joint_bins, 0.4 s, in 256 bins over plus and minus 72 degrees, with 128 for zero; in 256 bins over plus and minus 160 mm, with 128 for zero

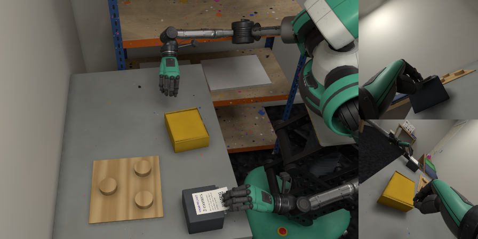R joints 73 31 -50 66 107 -81 -70, 588 -93 135, 3 27 -96, -8 96 27, 0, tips 15 41 124, 21 51 126, 4 50 125, -12 51 122, -27 53 109. L joints -29 3 28 126 131 -24 -103, 422 346 83, 89 -10 -44, -45 -8 -89, 0, tips 15 -41 124, 21 -53 126, 4 -55 125, -12 -56 121, -27 -50 109. Torso joints 221. Base. Camera 582 973 1068, -1 -70 -71, -100 1 0

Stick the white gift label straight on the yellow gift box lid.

128 127 128 127 128 128 128 1 128 128 128 128 128 128 128 128 128 128 128 128 128 128 128 120 137 129 142 125 141 142 1 127 131 129 128 127 129 128 128 128 128 128 128 128 129 128 128 128 128 128
